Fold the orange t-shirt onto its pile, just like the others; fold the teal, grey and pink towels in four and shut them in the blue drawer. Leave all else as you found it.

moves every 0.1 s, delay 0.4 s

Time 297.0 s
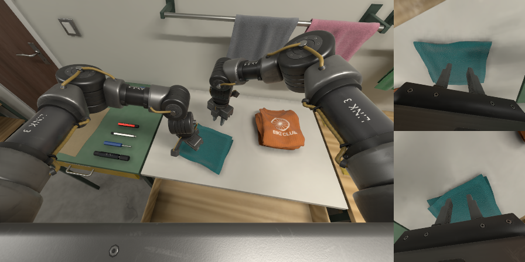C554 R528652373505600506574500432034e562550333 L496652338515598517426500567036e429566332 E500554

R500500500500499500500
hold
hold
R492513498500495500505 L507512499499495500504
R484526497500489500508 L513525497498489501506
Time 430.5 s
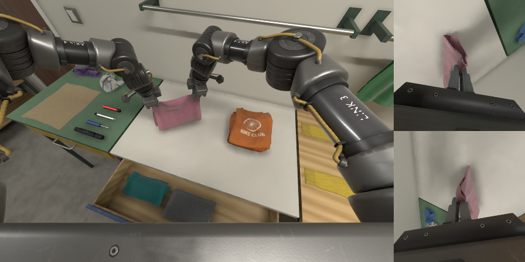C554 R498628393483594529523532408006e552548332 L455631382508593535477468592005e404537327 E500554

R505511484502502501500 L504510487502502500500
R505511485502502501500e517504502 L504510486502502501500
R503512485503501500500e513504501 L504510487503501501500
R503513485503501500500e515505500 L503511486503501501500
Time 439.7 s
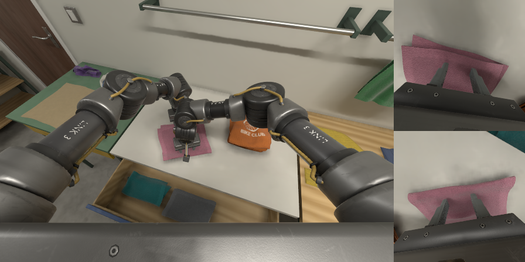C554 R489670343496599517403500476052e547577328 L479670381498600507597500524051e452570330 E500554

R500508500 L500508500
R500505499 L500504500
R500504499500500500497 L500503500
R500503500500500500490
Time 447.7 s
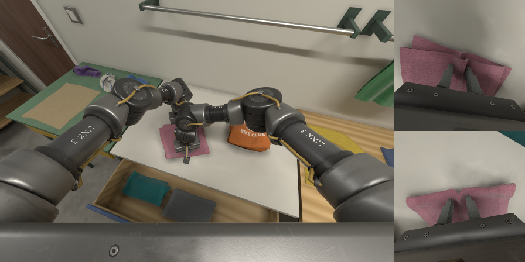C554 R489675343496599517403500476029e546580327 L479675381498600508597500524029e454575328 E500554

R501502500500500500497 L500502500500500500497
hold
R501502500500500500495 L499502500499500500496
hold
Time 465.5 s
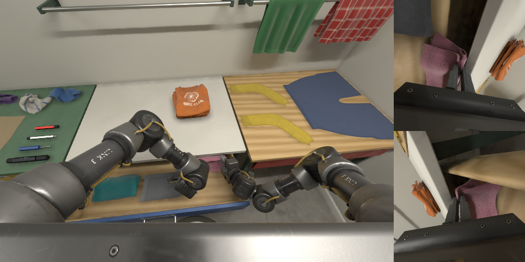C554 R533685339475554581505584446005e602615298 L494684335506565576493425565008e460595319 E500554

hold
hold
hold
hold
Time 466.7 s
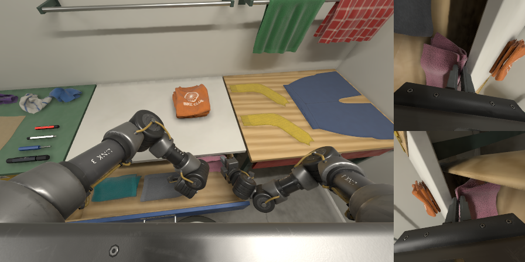C554 R533685339475553581505584446005e602615298 L494684335506565575493425566008e460595319 E500554

hold
hold
hold
hold
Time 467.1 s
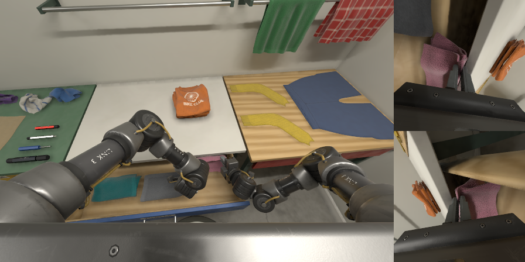C554 R533685339475553581505584446005e602615298 L494684335506565575493425566008e460595319 E500554

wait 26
R501504496498500499500 L500501496497500500500
R501509491494500499500e507500495 L501503491494500500500e493498503
R501509488490500499500e515497494 L501504488491500499500e486498505
R502506487486500499500e521493493 L501504486489499499500e481499506
R502502487484500498500e524489495 L501502486488499499500e480498506
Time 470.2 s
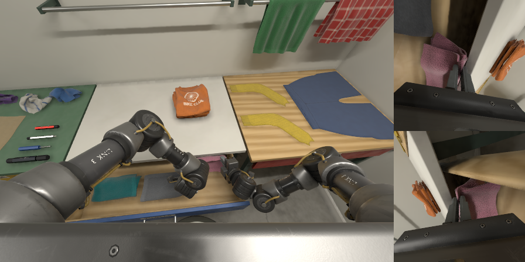C554 R533685339475554581505584446005e602615298 L494684335506565575493425566008e460595319 E500554

R501501486483500498500 L502502486487500499500e478499504
R501502485483500498500 L501503486487500500500e479502503
R502502486484500498500 L501503486488500500500e484501502
R502502486485500498500 L501503486489499499500e490499502
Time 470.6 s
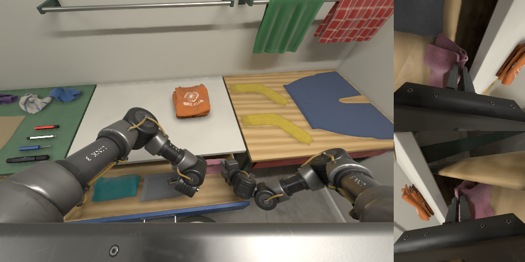C554 R534688334476565572506575434005e606614296 L495685330506574567492434574008e456594320 E500554

R502502487486500498500 L502503487490499499500
R503503487486500498500 L502504488490500500500
R502504487486500499500 L502504487490500500500
R502504487486500499500 L501505487489500500500
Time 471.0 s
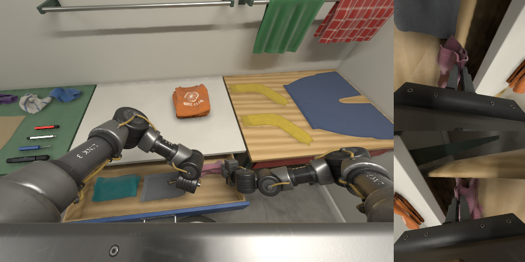C554 R534689329478579557508559420005e614609296 L495686325506584554492447584008e448595321 E500554

R501505486487500498500 L500506487489499500500
R502506486486500498500 L501507486488499500500
R502508484485500498500 L502508484487499499500
R503509483484500498500 L502510483486500499500
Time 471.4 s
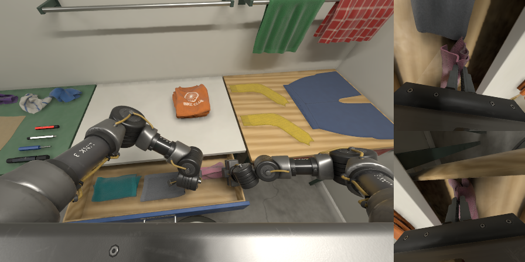C554 R535691324479589542509544411005e615608296 L496688320506591542491459591008e446594322 E500554

R502509483485499498500e488497512 L502510484486500500500
R502506489490500498500 L501507489490500500500
hold
hold
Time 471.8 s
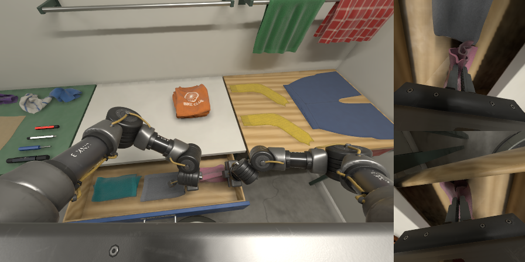C554 R536693319481594527509529405005e612608298 L497690315506596529490472595008e444595322 E500554

hold
hold
hold
hold
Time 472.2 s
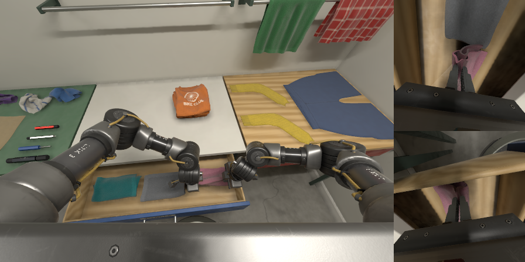C554 R536695314483598513509515402005e608607301 L497693310506599515490485598008e442596321 E500554

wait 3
R501504493494499499500 L501506493495500500500
R502508486489499499500 L501513486490500499500e498505497
R502511482487500499500 L501516482487500499500
R502512483487500499500 L501515483487500498500
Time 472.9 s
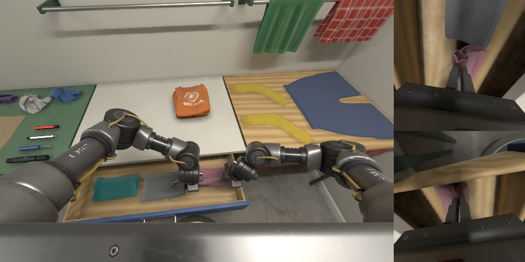C554 R536695314483598513510515402005e608607301 L497693310506599516490485598008e442596321 E500554

R502512484487500499500 L502514484487500498500
R502512485488500499500 L501514486488500498500
R502513487489500499500 L501513487489500499500
R501513488489500499500 L501513488490500499500
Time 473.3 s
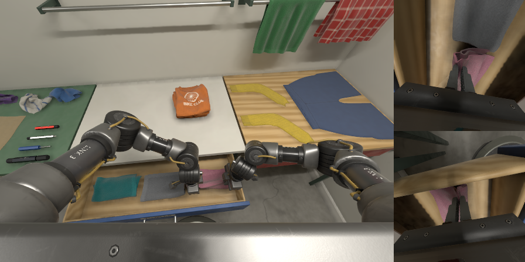C554 R537698310483599503510504401005e607608302 L498697306507600505490495599008e441598320 E500554

R501512491492500499500 L501512491492500499500
R501511494495500499500 L500511494495500500500
R501508496
L500502498
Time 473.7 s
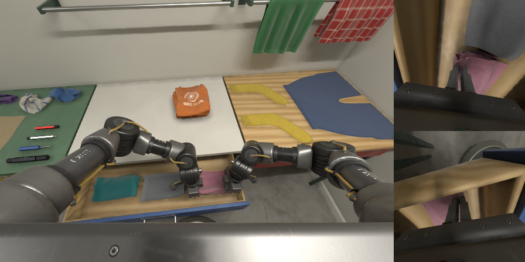C554 R537702305484598488510490401005e603610302 L498702301509599491490510599008e440602318 E500554

hold
hold
R501502499500500500510 L499501500500500500510
R501502499500500500507 L500500500500500500504
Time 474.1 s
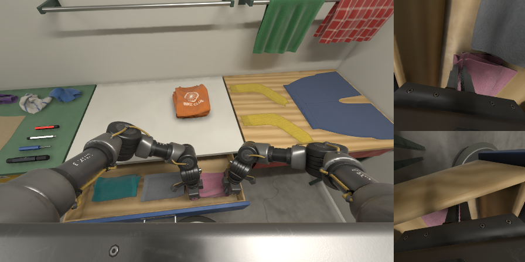C554 R538706302485597479510480402005e600612302 L499707298510598481490520597008e441605316 E500554

hold
hold
L500500500
hold
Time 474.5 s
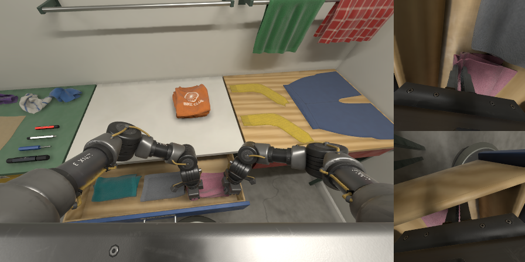C554 R538707302485597479510480402005e601612302 L499707298510598481490520598008e441605316 E500554

hold
R500500500
hold
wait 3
R500501500
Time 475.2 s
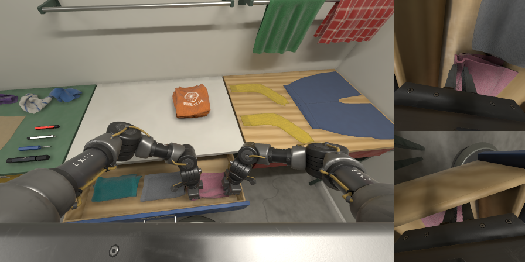C554 R538707301485597479510480403012e601612302 L499707298510598481490520598013e441605316 E500554

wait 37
R500501500500500500512 L500500500500500500511
hold
R500500500 L500499500
hold
R501497501 L500496501
R501491501502500500500 L500490501502500500500
R500482501504500500500 L500481501503500500503
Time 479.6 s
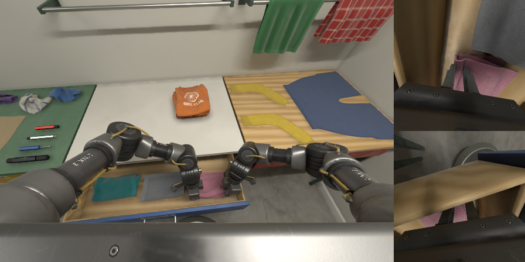C554 R538707301485597479510480403024e601612302 L499707298510598481490520598024e441605316 E500554

R499473501504500500503 L500473501504500500500
R499468503504500500500 L500469503504500500500e498480512
R500467506506500500500 L499468505506500501500
R499467509507500500500 L498467509507500501503
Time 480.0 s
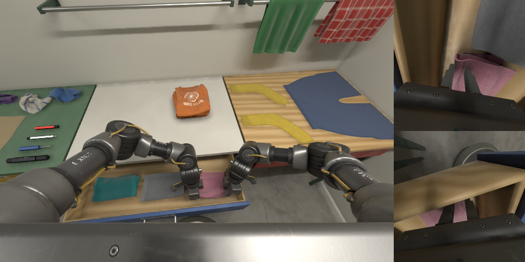C554 R538704301485597480510482402024e601611302 L499704298510598483490518598027e440604317 E500554

R498465513507500500500 L499464512507500501500
R497461517507500500503e501471521 L498461516507500501500
R497459519507500500500e498461527 L498459519507500501500
R498467516505500500500e496465523 L498467516505500501500
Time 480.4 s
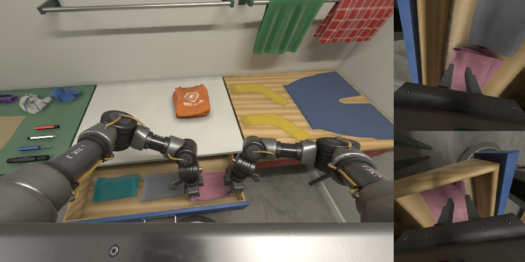C554 R538692303485598488510489401027e605606304 L498692299509599490490511599030e439598321 E500554

R499482509 L499482509
hold
R500500500500500500500 L500500500
hold
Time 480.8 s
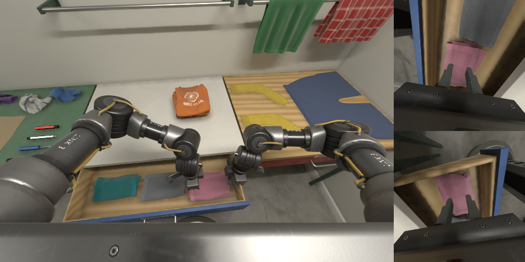C554 R537679309485599496510498401030e606596311 L498679305508600499489502599030e439587326 E500554

R500499499501500500509 L499499499501500500497
R504494500 L491494491502500498500
R508489501501500500517e506486503 L482488481503501496500
R510485501502500500500 L475487475503501495494
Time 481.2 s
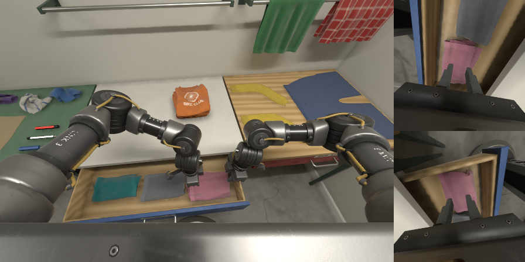C554 R536674311485599498510500400030e606591314 L497674307508600501489500599030e439583327 E500554

R510484501502500500509 L474489473503500495493
R511484501502500500500 L474493472503500495500
R512484502502500500509e511482501 L475495472503500495497
R513484502e512481501 L474497471503500495500
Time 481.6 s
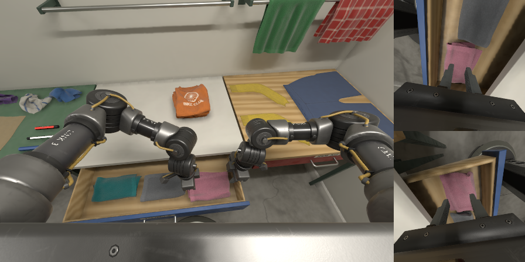C554 R538672311485599499510501400048e607589314 L494672304510599503490498599027e436583327 E500554

R514484502501500500515e513482499 L473499470503500495494
R515483503502500500500 L470502466505501495500e488518492
R516482503502500500516 L469505464506501495497e497517493
R516482504502500500500e516481495 L470509464506501495500e493524487
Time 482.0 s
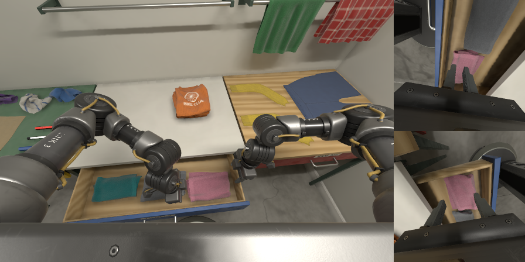C554 R543665312485599503510504401066e612583314 L483668292518598508490494599017e427585326 E500554

R517484504502500500500e515477496 L472512465505501495500e461544467
R512488503e511481497 L479511475504500497500e440545457
Re506490498 L487507488e445526464
Le464503482
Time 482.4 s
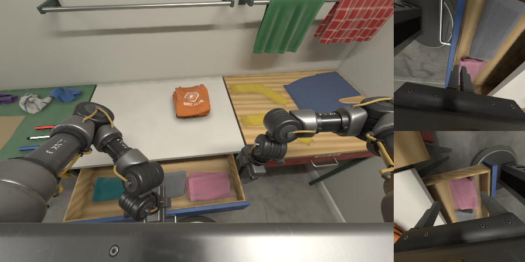C554 R549658313484599505510506401096e618576313 L471669279526596514490488599006e422591323 E500554

R501501500 Le475496492
L502499501e479493495
Le482493496
Le483493497
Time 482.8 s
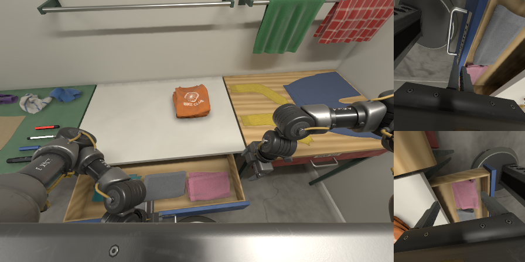C554 R553654314484599507510508401096e623569312 L465673271529594519490484598006e406605311 E500554

Le486493497
Le487494497
hold
Le491496498
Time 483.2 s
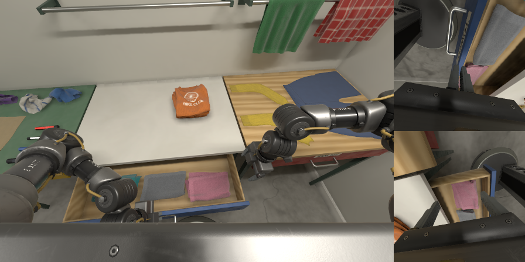C554 R553655314484599506510508401096e621569312 L464673271529594518490484598006e396602308 E500554

hold
hold
R500499500500500500514 L505499497500501498494
R502498501501500500500 L506501494500500497500e458527445
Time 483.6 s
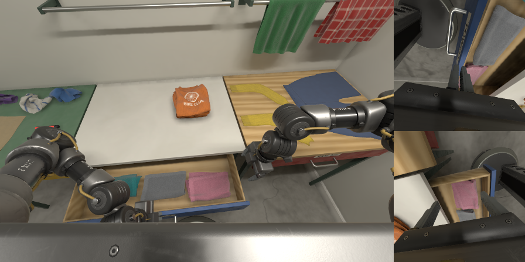C554 R553654314484599506510508401096e622569312 L464673271529594518490484598006e392600307 E500554

R503497501 L497505494501500498500e439534411
R503496500 L491506495502500499500e443533396
R503495499 L489505498503500499500e457526396
R504496501501500500500 L490505498503500499500e472517408
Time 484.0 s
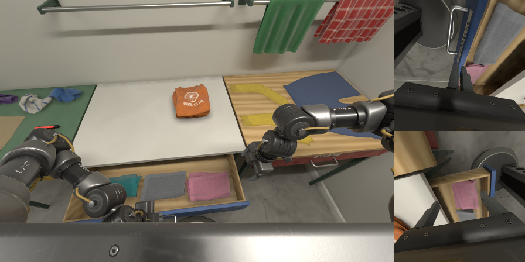C554 R553654314484599506510508401096e622569312 L465673270530594518490484598006e390600306 E500554

R505497502 L490506499503500499500e481509423
R506496502 L491509499504501499500e489506431
R506494501 L490519499505500499500e495506435
R506493500 L488529499506500499500e500505446
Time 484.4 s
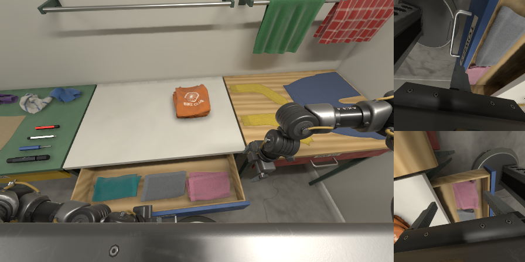C554 R555653315485599507510509401110e624568311 L464675268532593519490483598000e371612272 E500554

R506494500 L490538500507500499500
R505496500 L493536501506500499500
R503498501 L497522501
hold
